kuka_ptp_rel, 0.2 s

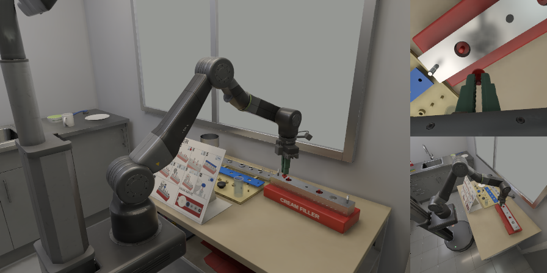R joints 10 54 60 0 66 21, 667 -169 152, 0 0 -100, -52 -86 0, 7. Torso joints 545. Base. Camera -298 -728 665, 65 70 -32, 73 -69 -2

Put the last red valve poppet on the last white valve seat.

PTP_REL {A1 4.01, A2 1.97, A3 -5.27, A4 -0.13, A5 3.08, A6 -3.84}
GRIP(0.0)
